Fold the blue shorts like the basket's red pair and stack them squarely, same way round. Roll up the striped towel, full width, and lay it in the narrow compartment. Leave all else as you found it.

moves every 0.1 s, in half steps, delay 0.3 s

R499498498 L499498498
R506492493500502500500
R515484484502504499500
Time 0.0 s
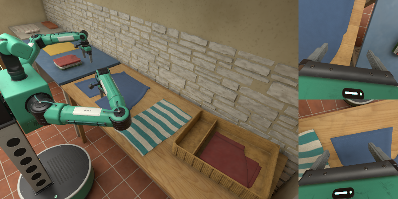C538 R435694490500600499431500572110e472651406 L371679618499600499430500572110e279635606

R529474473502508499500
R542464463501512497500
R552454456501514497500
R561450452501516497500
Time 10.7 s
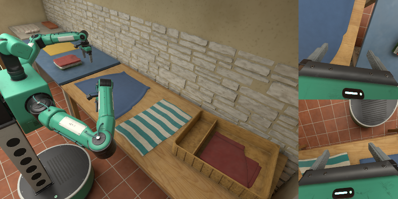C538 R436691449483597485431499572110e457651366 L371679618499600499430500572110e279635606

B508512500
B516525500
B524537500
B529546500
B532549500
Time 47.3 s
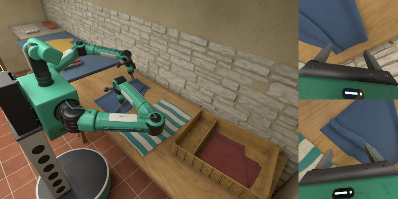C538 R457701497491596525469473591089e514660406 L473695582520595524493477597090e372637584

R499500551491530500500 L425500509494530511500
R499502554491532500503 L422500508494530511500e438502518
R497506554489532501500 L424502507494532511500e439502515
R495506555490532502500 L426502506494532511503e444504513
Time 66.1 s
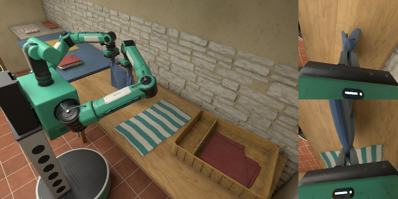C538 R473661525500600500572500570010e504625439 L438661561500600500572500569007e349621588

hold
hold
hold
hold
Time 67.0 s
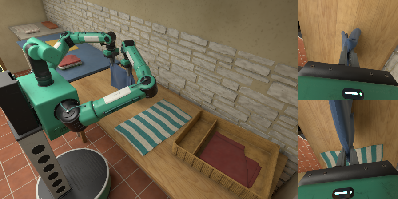C538 R473661525500600500572500570010e504625439 L438661561500600500572500569007e349621588

R498456496e500462500 L499456498e504462500
R498446496e499454503 L498446496e505454497
R499440498e497452504 L498440496e505452497
R499448498e499456503 L497448499e505456497
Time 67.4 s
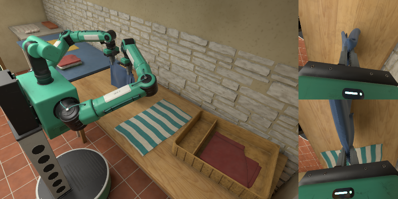C538 R473657525500600500572500570010e504622439 L438657561500600500572500569007e349619588

R499456498e499460503 L497456499e504460500
R499458498e501460502 L497458499e504460500
R498454496e501458502 L499454498e506458499
R498454496e501458502 L499454498e506458499
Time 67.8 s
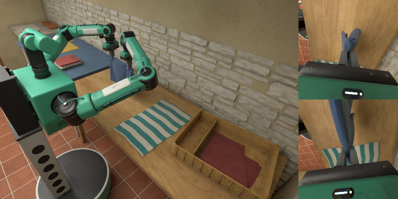C538 R473646525500600500572500570010e503612439 L438646561500600500572500569007e350609587

R498462496e501462502 L498462496e504460500
R499480498e503478501 L496480497e503474501
hold
R499498498
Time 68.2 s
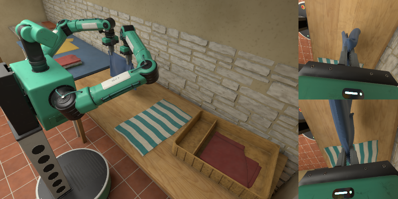C538 R473637525500600500572500570010e503603439 L438637561500600500572500569007e350599588

hold
hold
hold
hold
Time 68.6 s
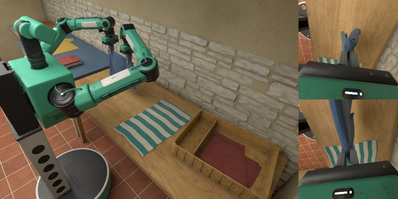C538 R473636525500600500572501570010e504600439 L438636561500600500572500569007e349596588

hold
B502496498
B504488494
B508479490
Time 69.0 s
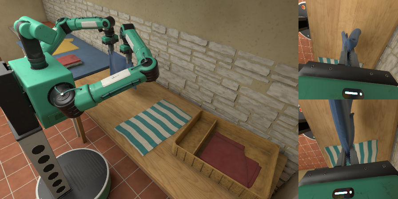C538 R473636525500600500572500570010e504600439 L438636561500600500572500569007e349596588

B511471485
B513463481
B515456478
B518449475
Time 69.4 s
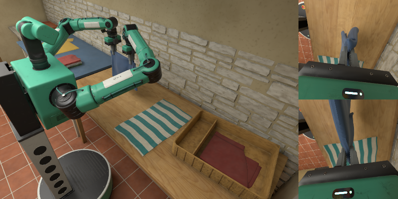C538 R480636520500600499573500568010e508600435 L446636557501600500573500568007e356596586

B520444472
B521440470
B523435467
L500496496 B523433466
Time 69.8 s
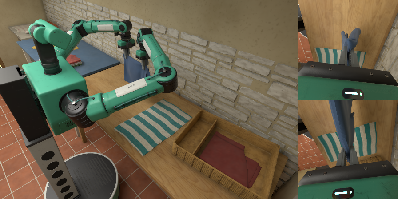C538 R504636502500600500578500563010e524600417 L472636541501600500578500563007e382596577

B523432466
B523431465
B524432466
B523436467
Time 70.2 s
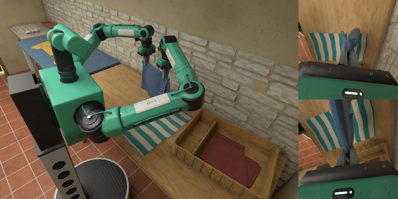C538 R535636474500600500583501555010e547600388 L507636516500600500583500555007e420596561

B521439469
B519443471
B518448474
B516455477
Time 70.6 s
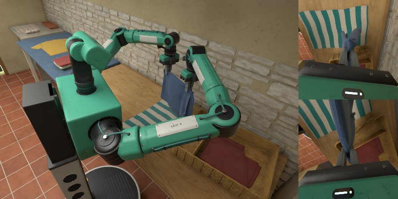C538 R564636442499600500588501547010e567600356 L541636487500600500588500547007e458596540

B514462481
B511470485
B508478489
B505487493
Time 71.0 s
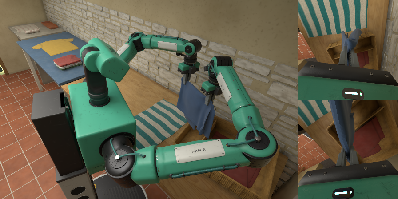C538 R583636417499600500592500540010e581600329 L563636463500600500592500540007e487596521

hold
hold
hold
hold
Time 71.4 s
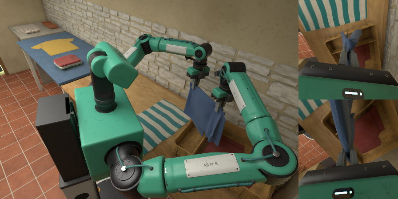C538 R591636406500600500593500537010e586600316 L572636453500600500593500537007e499596512

hold
hold
hold
hold
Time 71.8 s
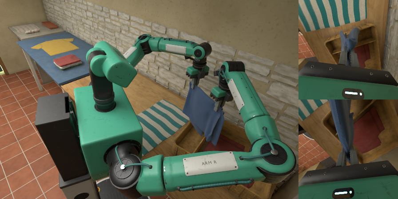C538 R590636407500600500593500538010e586600316 L571636454500600500593500537007e499596512

R497498499
L497498499
hold
hold
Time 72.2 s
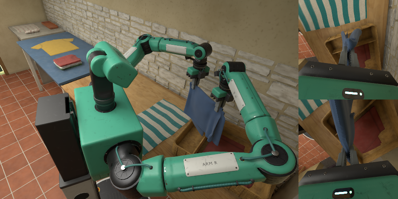C538 R590636407500600500593500537010e586600316 L571636454500600500593500537007e499596512

hold
hold
hold
hold
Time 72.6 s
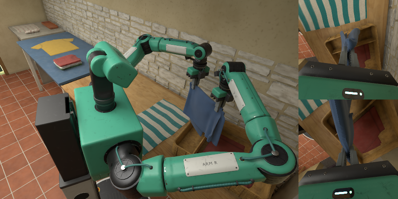C538 R590636407500600500593500538010e586600316 L571636454500600500593500537007e499596512

hold
hold
hold
hold
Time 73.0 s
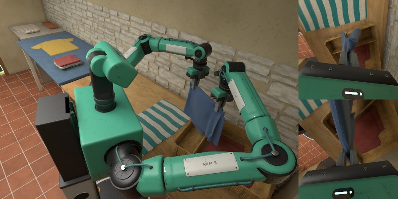C538 R590636407500600500593500538010e586600316 L571636454500600500593500537007e499596512

hold
hold
hold
hold
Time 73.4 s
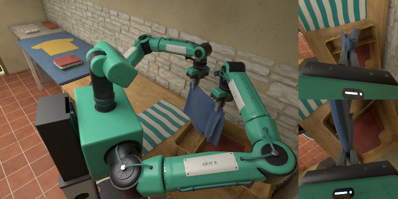C538 R590636407500600500593500538010e586600316 L571636454500600500593500537007e499596512

hold
hold
hold
hold
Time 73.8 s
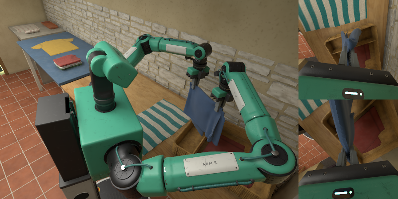C538 R590636407500600500593500538010e586600316 L571636454500600500593500537007e499596512

hold
hold
hold
hold
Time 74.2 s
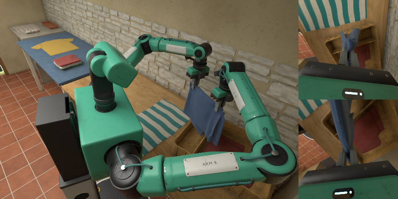C538 R590636407500600500593500538010e586600316 L571636454500600500593500537007e499596512

hold
hold
hold
hold
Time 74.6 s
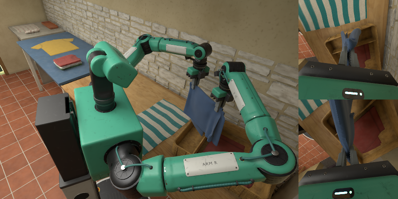C538 R590636407500600500593500538010e586600316 L571636454500600500593500537007e499596512

hold
hold
R509498496503498496500 L506498493503498496500
R524498491504494494500 L514498487504494494500
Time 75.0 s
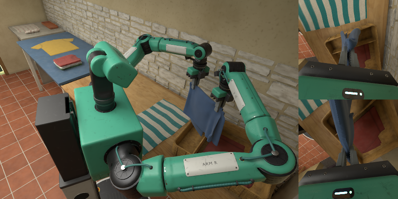C538 R590636407500600500593500538010e586600316 L571636454500600500593500537007e499596512

R541500483507490490500 L526498479507492490500
R552500480509488487500 L534498473510488489500
R561500480511488486500 L538500469511486486500
R568498479512486483500 L542500467512486483500
R570500480511484482500 L547500467512484483500
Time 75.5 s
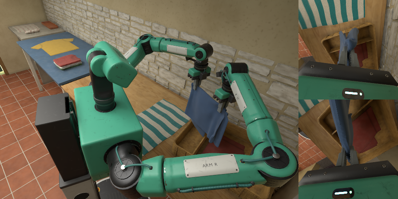C538 R595636406503600503591496541010e587601313 L575636452504600502591495541007e502595510

R570498480513484481500 L546500465512484483500e536482454
R572498480514484482500 L546500465514484482500e534480451
R570498480514484482500 L546498465513484481500e534484451
R569498481512484483500 L545498464511484482500e535488448
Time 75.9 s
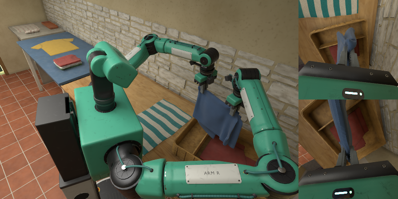C538 R609637402514598512585482550010e587604306 L584637445514598512585482550007e508592502

R568498484511484482500 L544498466512484483500
R568498484511486482500 L544498466512484483500
R568498484514486482500 L544498466514484482500
R566498485514484482500 L545498464514484482500
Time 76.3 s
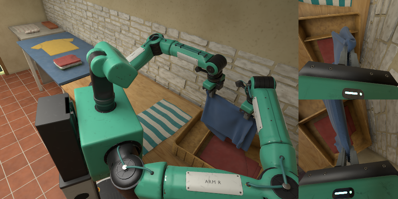C538 R625637398523595523576468557010e586608299 L594637438524594523576467557007e515588492

R565498483511484482500 L545498464512486483500
R559496486512486483500 L540498468512486483500
R552496489511488486500e499514489 L537498474510488484500
R539498493507490488500 L526496481507490488500
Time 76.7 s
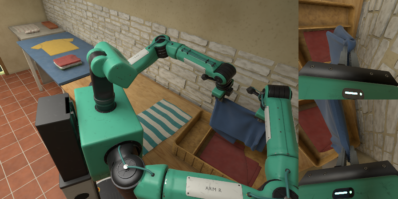C538 R640637395531589534564454561010e586613293 L604637430531589535564454561007e523587479

R527494496507492490500 L518496487505492491500
R513496499 L506496495
R502496499501500497500 L499498498
L496498502502500499500
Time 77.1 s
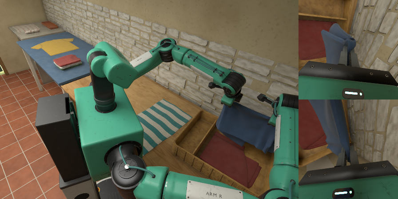C538 R651638392536582544553443563010e586616290 L613637424536582544553443563007e528586468

hold
hold
hold
R496498502 L495496503
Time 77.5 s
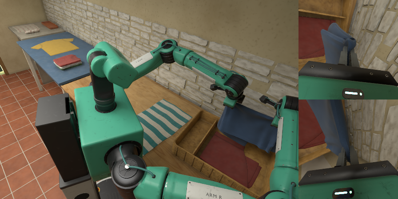C538 R653637392537581546551441563010e586617290 L614638423537581545551441563007e529587466

R495498504
L495496504
hold
R496496500
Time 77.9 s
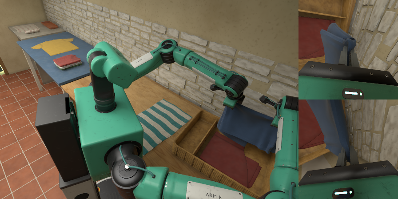C538 R653638392537581546551441563010e586617289 L614638423537581546551441563007e529587466

hold
hold
hold
hold
hold
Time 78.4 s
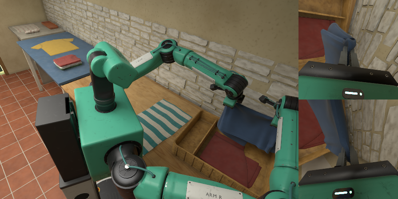C538 R653638392537581546551441563010e586617290 L614637423537581546551441563007e529587466

hold
R504496509 L502496508
R510496517 L508496518e502502499
R518498529 L518498529e501504502
R523498536501500497500 L524498537501500497500
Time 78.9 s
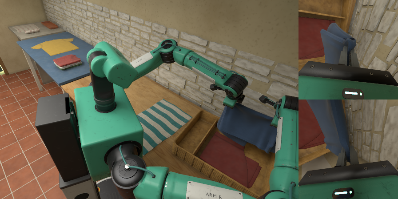C538 R653637392537581546551441563010e586617290 L614637423537581546551441563007e529587466

R530498541503500496500 L529498544503500496500
R534496544 L532498545
R535496546503500496500 L534498544504500498500
R533496547 L532498545
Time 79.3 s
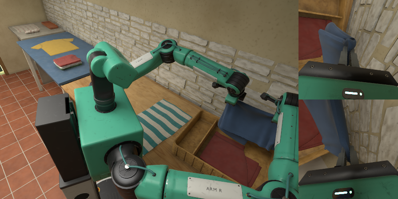C538 R658638398537580546551441563010e587617296 L619637430537581546551441562007e529587467

R532498545503500496500 L532498545503500496500
R530498546 L532498545e507512497
R531498543 L531500543503500496500
R531498543503500496500 L531500543
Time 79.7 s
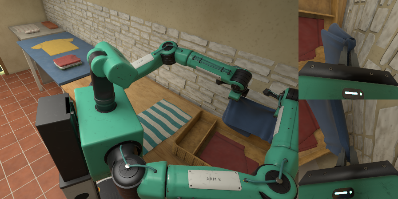C538 R666638408538579547550439562010e590617308 L627638439538580547551439561007e530590468

R532502545 L532504545
R533508547503502496500 L533506547503500496500
R531514543 L529514544
R525522535503500496500 L524524537503500496500
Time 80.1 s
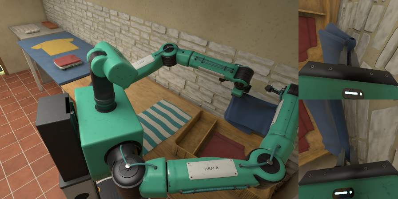C538 R673638417539578549549437561010e590617321 L634638448539578548550438561007e531592469

R513536523 L515534524
R503546507 L504546509e512526497
R497546499 L497548499
R494544496 L494542496
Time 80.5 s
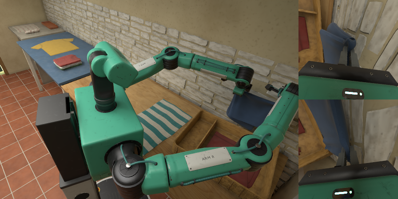C538 R680643425540577550548436560010e589618335 L641643457540577549549436560007e533597469

R493532494 L492532497
R491524495 L493522499
L495510498
R495500498
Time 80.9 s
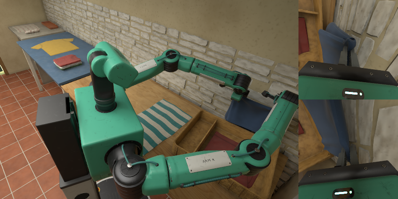C538 R680653426541576550548435559010e590623335 L641653457540577550549436559007e534601470

hold
hold
hold
hold
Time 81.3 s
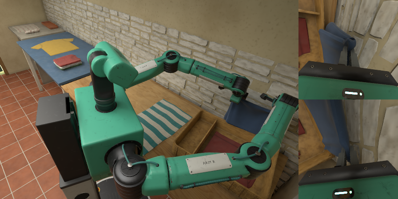C538 R680656425540576550548436560010e590625333 L641655457541577550549436559007e534603470

hold
hold
hold
hold
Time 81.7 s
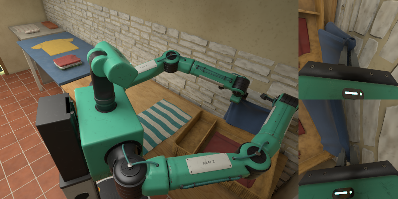C538 R680656425540576550548436560010e590625333 L641655456541577550549436559007e534603470

hold
hold
hold
hold
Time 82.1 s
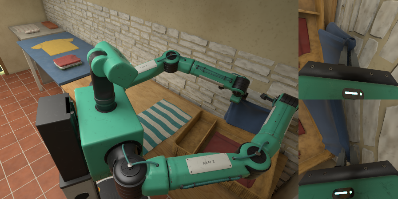C538 R680656425540576550548436560010e590625333 L641655456541577549549436559007e534603470

hold
hold
hold
hold
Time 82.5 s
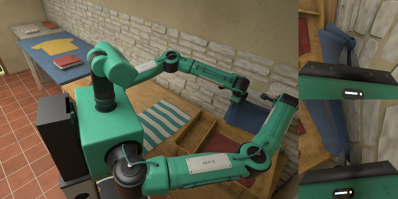C538 R680656425540576550548436560010e590625333 L641655456541577549549436559007e534603470

hold
hold
hold
hold
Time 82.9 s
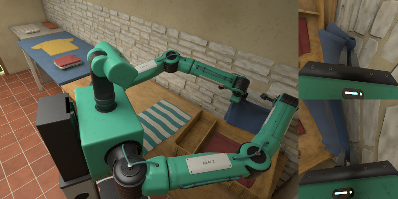C538 R680656425540576550548436560010e590625333 L641655456541577549549436559007e534603470

hold
R490496493 L490498493
R483498483 L482500486
R477502473498500501500 L476502476500498500500
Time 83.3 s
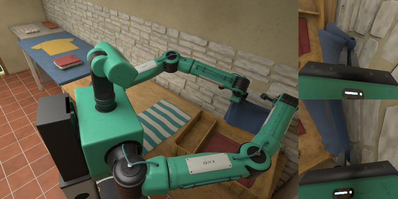C538 R680656425540576550548436560010e590625333 L641655456541577549549436559007e534603470

R472508469 L473506471
R470514470498500501500 L472512469498500501500
R473520471496500502500 L471520471e502504499
R475530474497500504500 L476528476497500504500e505510496
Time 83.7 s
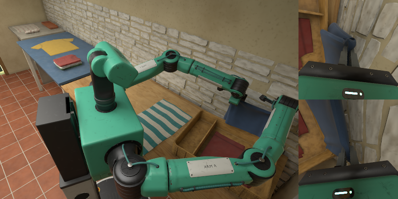C538 R677656421540577550548436560010e591626327 L638656453540577550548436560007e534602471

R478538477497500504500 L479536479497500504500e506516495
R483544482497500504500 L481544482497500504500e508526498
R484546485496500502500 L482550486496500502500e509530500
R486550489495500503500 L486552489496498502500e506530499
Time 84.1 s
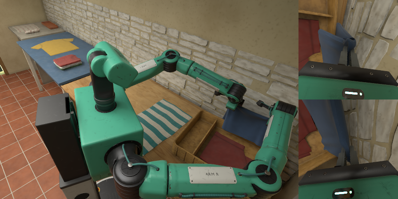C538 R672662415539578548549438561010e591628318 L633662447539579548550438561007e534602471

R489552490 L488552493496498502500e509530496
R489546490497500504500 L489546490497500504500e508528494
R485538487497500504500 L488538488497500504500
R480522481496500502500 L480526481496500502500
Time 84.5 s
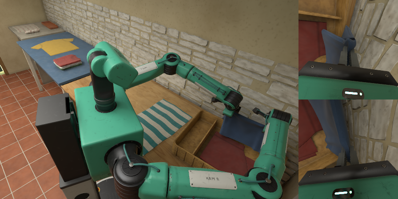C538 R670673412537581546550441563010e591632313 L631673444537580546550440563007e535607472

R473514471496500502500 L471514471496500502500
R467508462496500502500 L465504463496500502500
R463506458496500502500 L463504458
R462508456496500502500 L461508459496500502500
